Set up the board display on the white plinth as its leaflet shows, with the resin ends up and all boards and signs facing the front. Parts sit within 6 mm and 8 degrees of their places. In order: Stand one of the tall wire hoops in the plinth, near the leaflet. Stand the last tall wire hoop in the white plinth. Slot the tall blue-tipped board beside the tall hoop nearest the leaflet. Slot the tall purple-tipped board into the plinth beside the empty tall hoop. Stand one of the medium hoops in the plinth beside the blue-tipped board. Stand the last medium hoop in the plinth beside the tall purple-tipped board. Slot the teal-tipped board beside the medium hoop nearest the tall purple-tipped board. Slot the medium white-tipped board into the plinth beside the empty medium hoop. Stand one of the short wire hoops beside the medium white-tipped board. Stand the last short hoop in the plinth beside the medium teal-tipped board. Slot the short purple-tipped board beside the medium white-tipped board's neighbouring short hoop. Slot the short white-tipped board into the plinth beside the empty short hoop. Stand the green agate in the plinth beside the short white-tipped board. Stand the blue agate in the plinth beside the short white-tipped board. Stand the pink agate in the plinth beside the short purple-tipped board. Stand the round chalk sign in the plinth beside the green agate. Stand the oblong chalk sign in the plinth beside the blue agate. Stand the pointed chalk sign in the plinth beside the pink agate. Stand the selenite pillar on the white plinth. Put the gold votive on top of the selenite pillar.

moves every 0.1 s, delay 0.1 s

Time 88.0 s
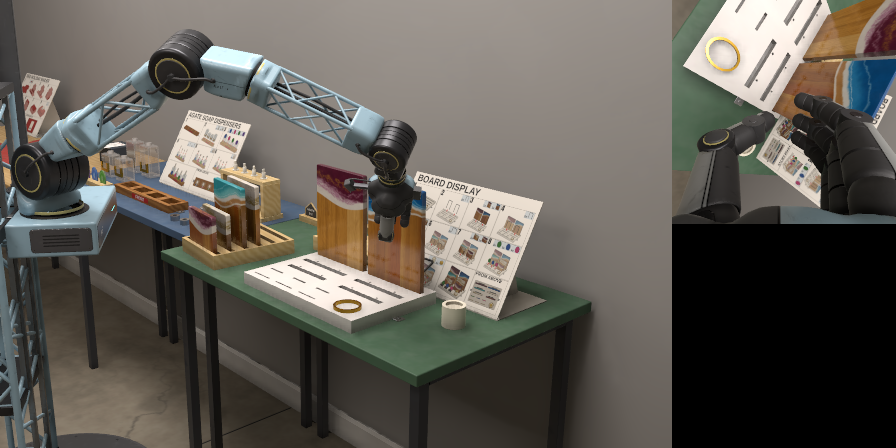C517 R532645722504580560521440577023t500476675i530523678m500522678r470523678e423551700

Ri500513502r500513502
Ri500513502r500513502
Ri500513501r500513501
Ri500513501r500513501
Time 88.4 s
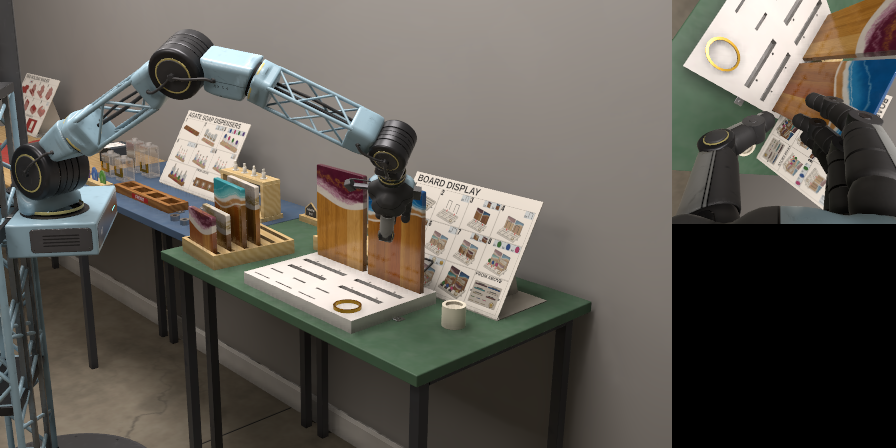C517 R532645722504580560521440577023t500476675i530539681m500522678r470539681e423551700

Ri500513500r500513500
Ri500513500r500513500
Ri500513499r500513499
Ri500513499r500513499
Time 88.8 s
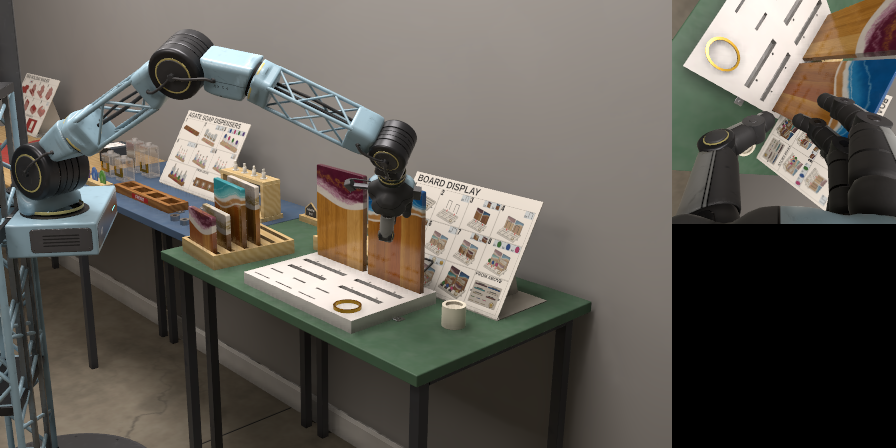C517 R532645722504580560521440577023t500475675i530555682m500522678r470555682e423551700

Ri500513498r500513498
Ri500513498r500513498
R500499501500499500500i500511498r500511498 B500500499
R500499502i500508499r500509499 B500500498
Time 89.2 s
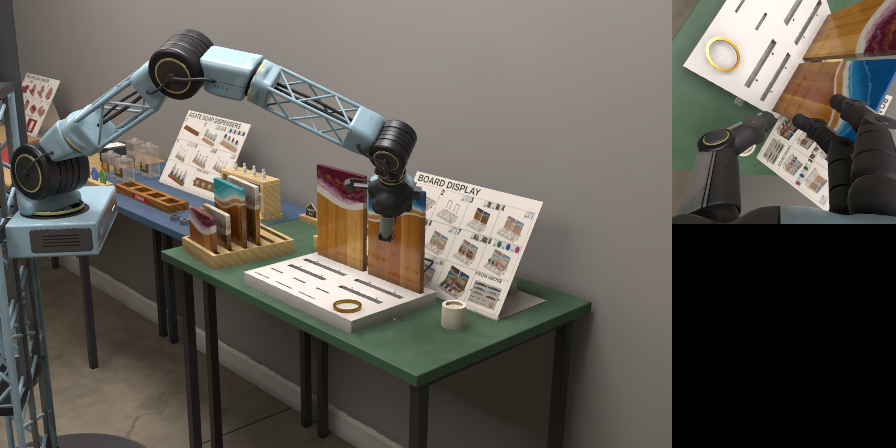C517 R532645722504580560521440577023t500475675i530571680m500522678r470571680e423551700

R500500503i500506499r500507499 B500500496
R500500504i500506499r500506499 B500500495
R501500505i500505499r500506499 B500500493
R501500507500499500500i500505499r500505499 B500500491
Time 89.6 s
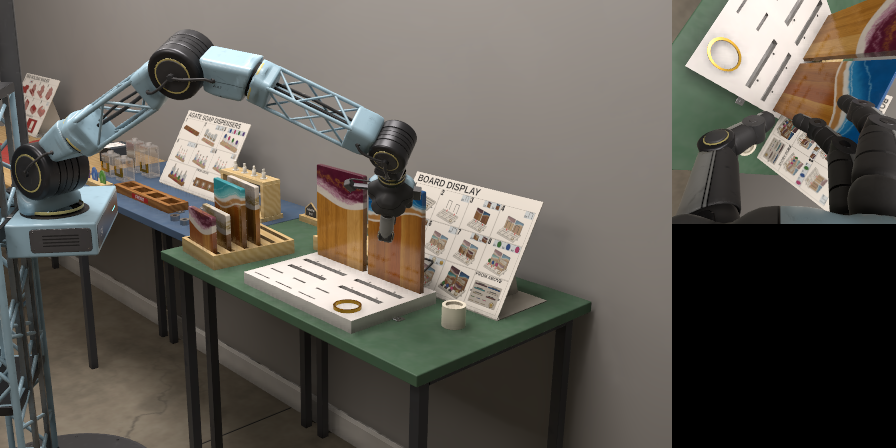C517 R532645721504580560521440577023t500476675i530580679m500522678r470581679e422551700

R501500509500498500500i500504500 B500500490
R502500512500498500500i500503500 B500500489
R502500515500498500500i500502500r500501500 B500500487
R502500517500498500500 B500500485
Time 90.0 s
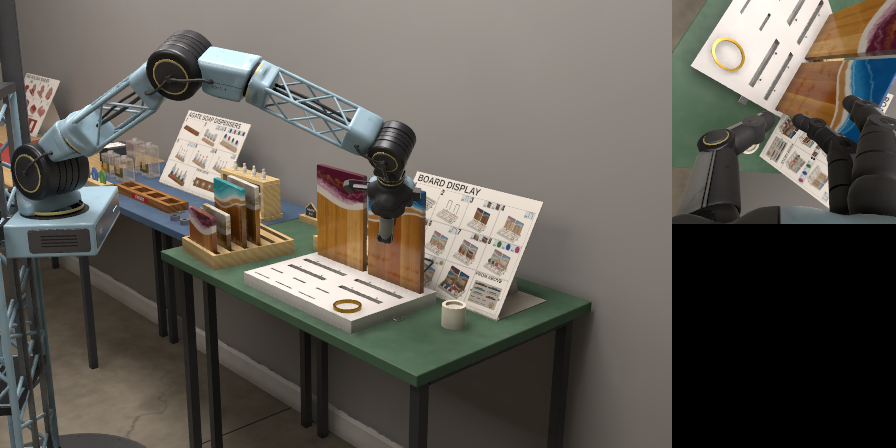C517 R532645719504580560521440577023t500476675i530586678m500522678r470586678e422552698

R502499518500498500500 B500500484
R503499520500497500500 B500500484
R504500523500497500500 B500500483
R504501525500497500500 B500500481
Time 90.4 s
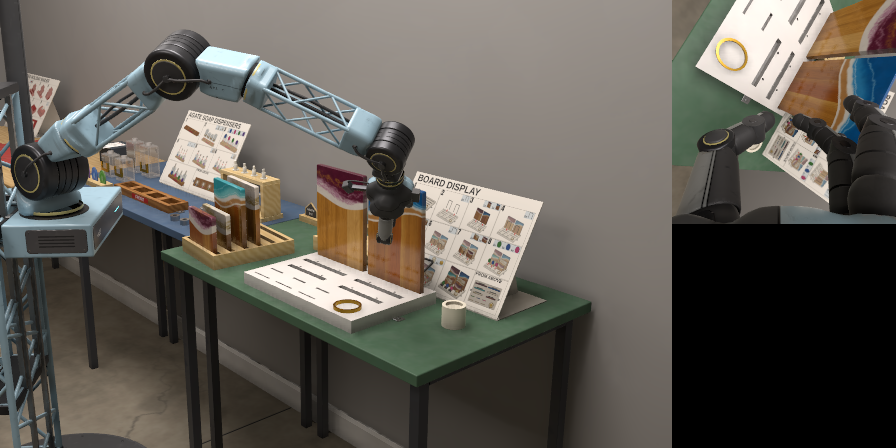C517 R531645717505580560522440577023t500475675i530587678m500522678r470586678e421552696

R503500526500497500500 B500500479
R503499527500496500500 B500500479
R504499530500496500500e508499515 B500500479
R505500532500496500500e509499516 B500500478
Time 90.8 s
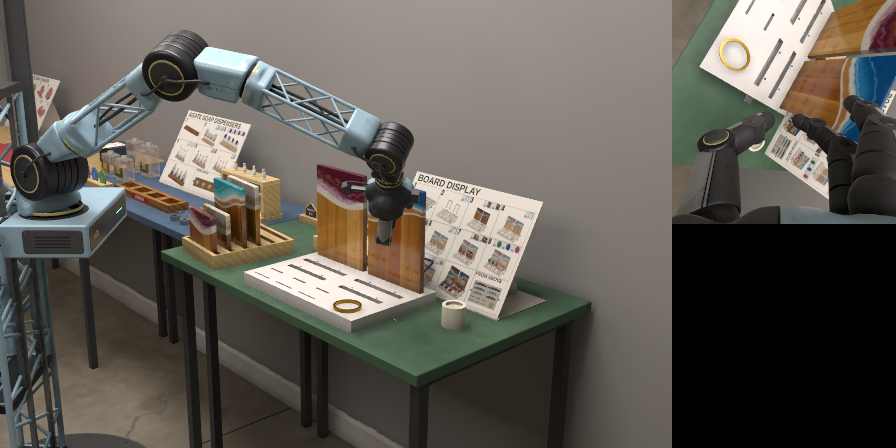C517 R531645715505580560523440577023t500475675i530587678m500522678r470586678e421551694

R505500533500496500500 B500500476
R505500532500496500500 B500500476
R505500533500495500500 B500500475
R506500536500495500500 B500500475
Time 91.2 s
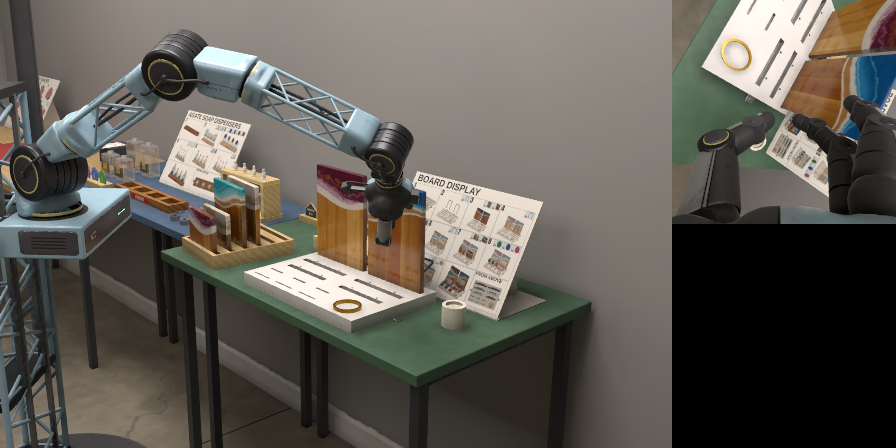C517 R531645714506580560524441577023t500475675i530587678m500522678r470586678e420551694

R506500537500495500500 B500500475
R505500538500495500500 B500500475
R505499538500495500500 B500500474
R506499537500495500500 B500500474
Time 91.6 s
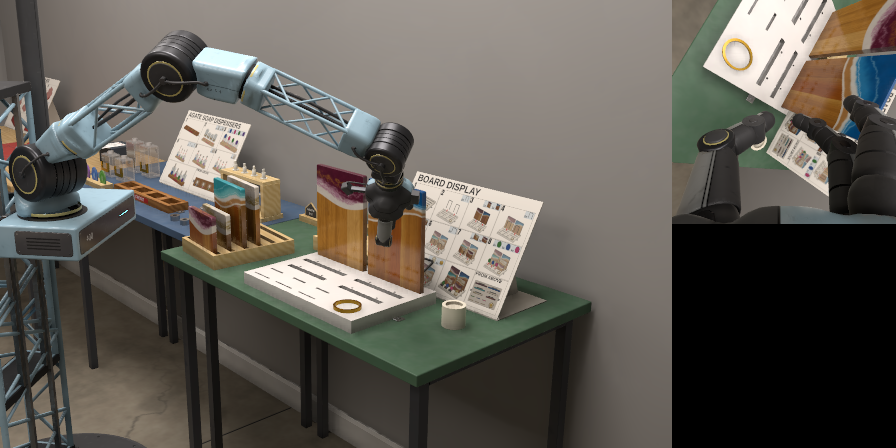C517 R531645714505580560524441577023t500475675i530587678m500522678r470586678e420552692

R506500537500495500500 B500500474
R506500539501495500500 B500500475
R506499539501495499500 B500500475
R506500538500495499500 B500500475
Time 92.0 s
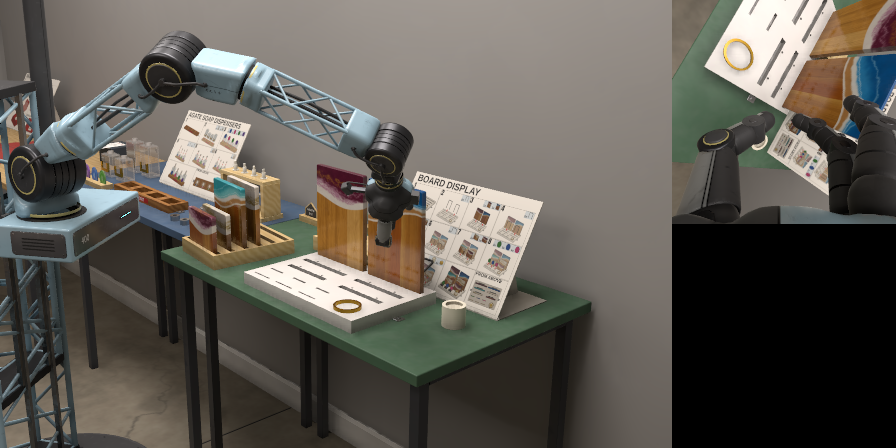C517 R531645713505580560524441577023t500475675i530587678m500522678r470586678e420552690

R505500537500495500500 B500500475
R505500538500495500500 B500500476
R505499537500495500500 B500500477
R505499536500495500500 B500500478
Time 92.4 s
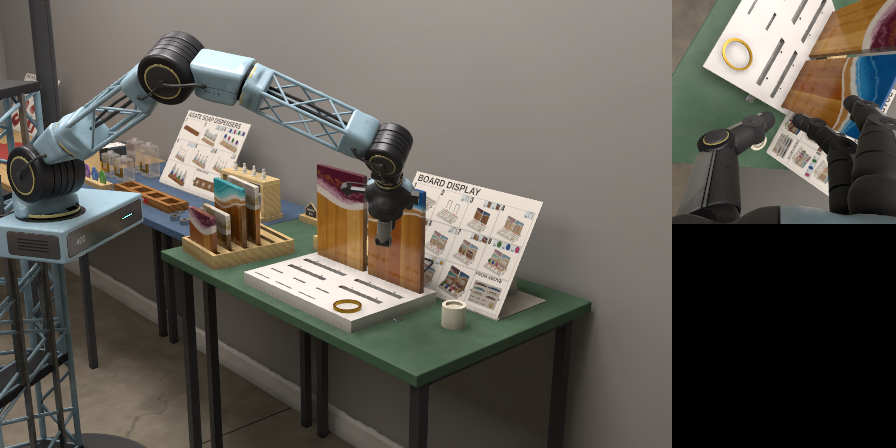C517 R531645714506580560523440577023t500475675i530587678m500522678r470586678e419552689

R506500534500496500500 B500500479
R505500534500496500500 B500500479
R505500532500496500500e509499516 B500500480
R504499531500496500500 B500500481
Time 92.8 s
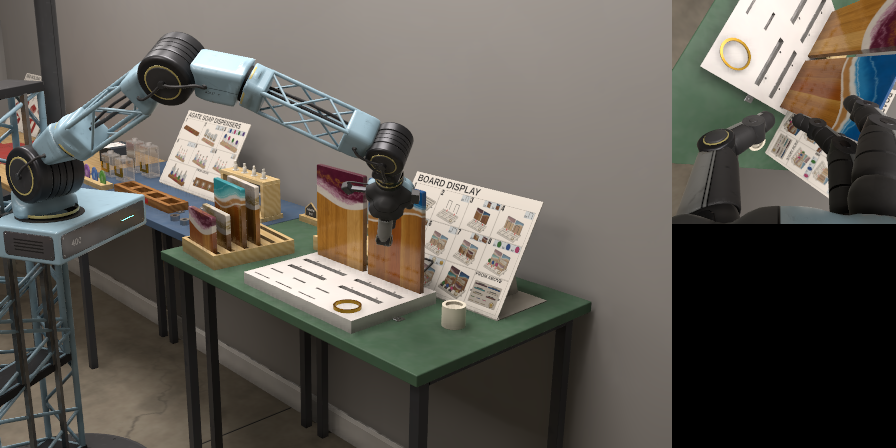C517 R531645715505580560523440577023t500475675i530587678m500522678r470586678e419552688

R505500530500496500500 B500500482
R504500528500496500500 B500500484
R504500526500496500500 B500500485
R504499525500497500500 B500500486
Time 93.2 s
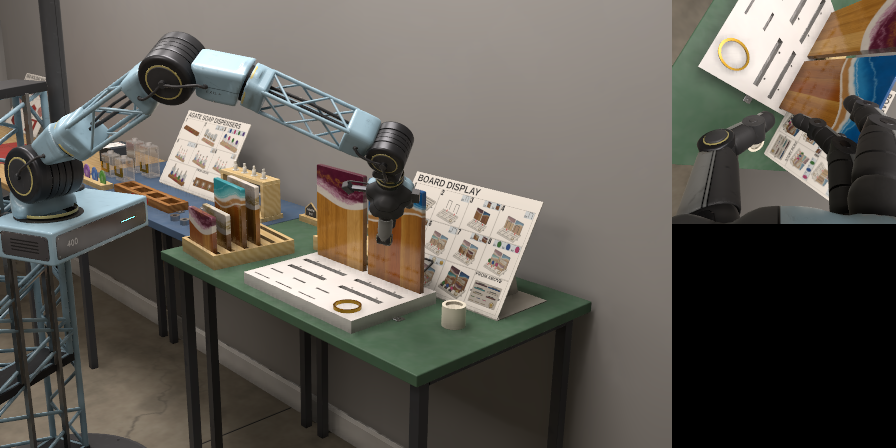C517 R531645716505580560523441577023t500475675i530587678m500522678r470586678e420552688

R503500523500497500500 B500500487
R502500521500497500500 B500500489
R503500520500497500500 B500500491
R503499518 B500500492
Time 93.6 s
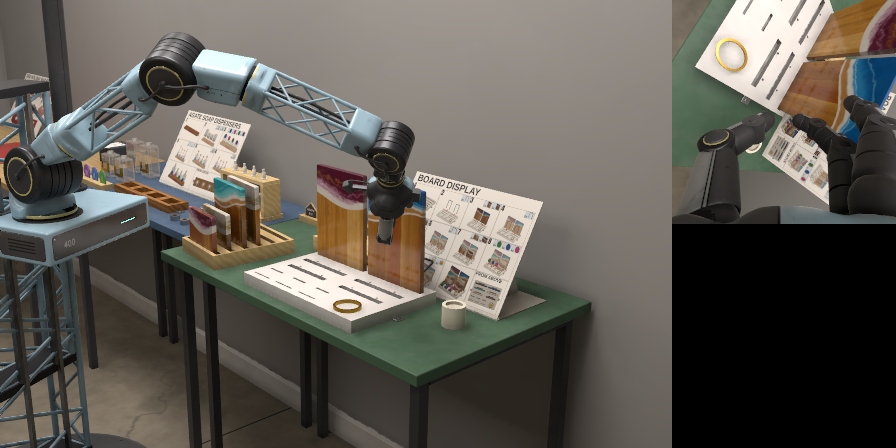C517 R531645718504580560522441577023t500475675i530587678m500522678r470586678e420553689

R502500515501498500500 B500500493
R501500512 B500500495
R501500509500499500500 B500500497
R501499509500499500500
